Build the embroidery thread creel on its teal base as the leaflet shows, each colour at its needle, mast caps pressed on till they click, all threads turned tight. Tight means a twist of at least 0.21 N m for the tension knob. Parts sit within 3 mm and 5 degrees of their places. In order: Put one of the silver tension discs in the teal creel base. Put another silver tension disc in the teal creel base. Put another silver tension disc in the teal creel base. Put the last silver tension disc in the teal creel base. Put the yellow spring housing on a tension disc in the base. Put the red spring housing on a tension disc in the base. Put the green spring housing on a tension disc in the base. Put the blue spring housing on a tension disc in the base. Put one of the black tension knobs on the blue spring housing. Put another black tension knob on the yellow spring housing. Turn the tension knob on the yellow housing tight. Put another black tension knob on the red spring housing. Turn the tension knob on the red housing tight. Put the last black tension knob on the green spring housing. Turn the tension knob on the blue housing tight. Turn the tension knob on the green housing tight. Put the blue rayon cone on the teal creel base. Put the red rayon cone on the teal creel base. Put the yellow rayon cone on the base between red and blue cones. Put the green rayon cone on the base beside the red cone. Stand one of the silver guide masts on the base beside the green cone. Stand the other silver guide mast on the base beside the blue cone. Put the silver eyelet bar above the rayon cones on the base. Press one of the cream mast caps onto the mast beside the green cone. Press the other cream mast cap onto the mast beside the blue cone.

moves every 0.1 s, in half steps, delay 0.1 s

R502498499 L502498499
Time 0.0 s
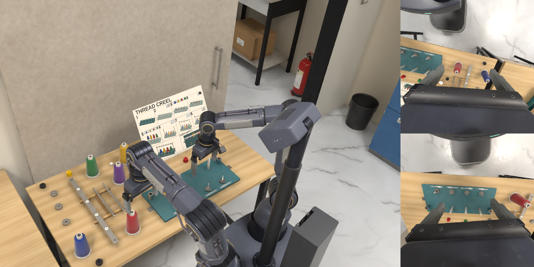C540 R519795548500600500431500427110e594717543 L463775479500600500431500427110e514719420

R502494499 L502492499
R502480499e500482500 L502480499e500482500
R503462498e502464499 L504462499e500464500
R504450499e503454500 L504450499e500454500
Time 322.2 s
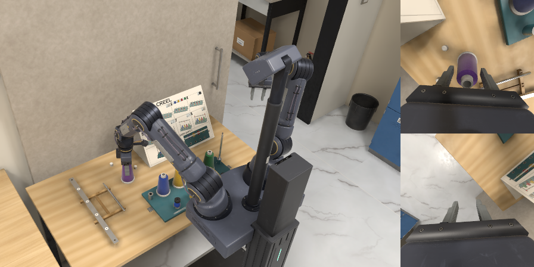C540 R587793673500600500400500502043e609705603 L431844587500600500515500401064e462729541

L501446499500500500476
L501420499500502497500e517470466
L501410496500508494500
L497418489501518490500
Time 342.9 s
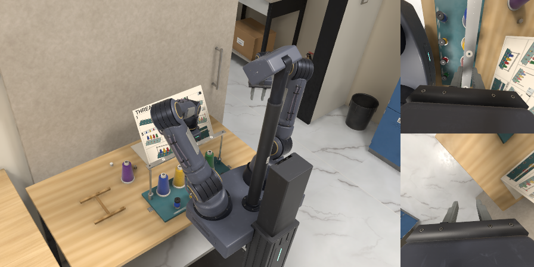C540 R587793673500600500400500502043e609705603 L502808586500600500438500578022e481710522

L501502499
L501498499
hold
hold
L500504497
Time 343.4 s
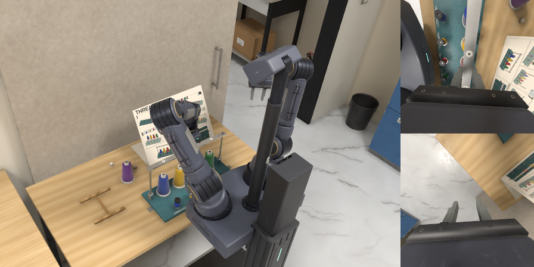C540 R587793673500600500400500502043e609705603 L502810586500600500438500578022e480710524

L500510497500500500525
hold
hold
hold
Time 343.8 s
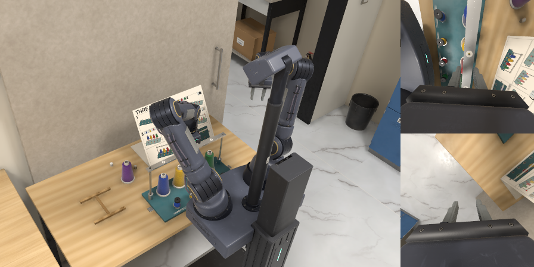C540 R587793673500600500400500502043e609705603 L502812586500600500438500578036e480710524

hold
hold
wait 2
L499476499
L490454501500498500494
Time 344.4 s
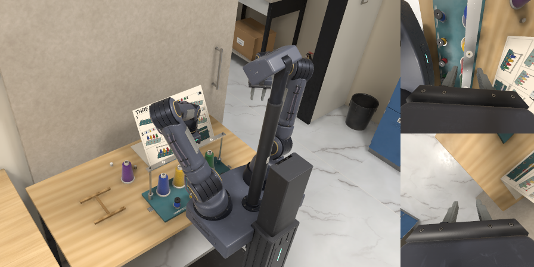C540 R587793673500600500400500502043e609705603 L502811586500600500438500578047e480711524

L459456510500494500500
L424472520500492500500
L404488526500490500500
L398500526500490500500
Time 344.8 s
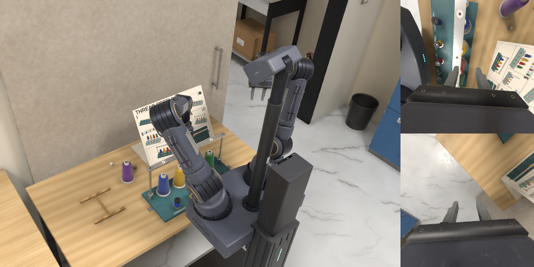C540 R587793673500600500400500502043e609705603 L490803590500600500434500576041e480710520

L401508526501490501500
L401514526501488501500
L403518527501488501500
L401522529500490500500
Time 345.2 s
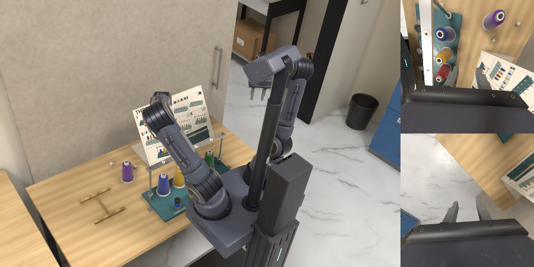C540 R587793673500600500400500502043e609705603 L469806596501600500428501570041e474714524

L404528526500490500500
L405536524501490501500
L412548523501490501500
L424560520501490501500
